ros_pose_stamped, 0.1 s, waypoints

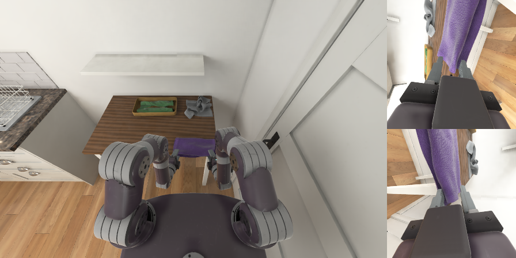R 441 -108 36, 90 20 -39, 40 0 92, 41. L 442 106 38, 89 -20 -41, -42 1 -91, 41. Base. Head 0 52. Camera 18 0 845, 61 0 -79, 0 -100 0
right_pose: {position: {x: 0.4410, y: -0.1079, z: 0.0355}, orientation: {x: 0.549, y: 0.627, z: 0.445, w: 0.329}}
right_gripper: {position: 0.0410}
left_pose: {position: {x: 0.4424, y: 0.1061, z: 0.0384}, orientation: {x: -0.552, y: 0.632, z: -0.437, w: 0.322}}
left_gripper: {position: 0.0412}
base: {forward: 0.0000, left: 0.0000, turn_left: 0.000}
head: {pan: 0.001, tilt: 0.908}

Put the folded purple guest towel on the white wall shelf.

right_pose: {position: {x: 0.4307, y: -0.1079, z: 0.0354}, orientation: {x: 0.559, y: 0.629, z: 0.432, w: 0.324}}
right_gripper: {position: 0.0430}
left_pose: {position: {x: 0.4313, y: 0.1062, z: 0.0375}, orientation: {x: -0.564, y: 0.631, z: -0.429, w: 0.317}}
left_gripper: {position: 0.0432}
base: {forward: 0.0003, left: 0.0000, turn_left: 0.000}
head: {pan: 0.012, tilt: 0.904}
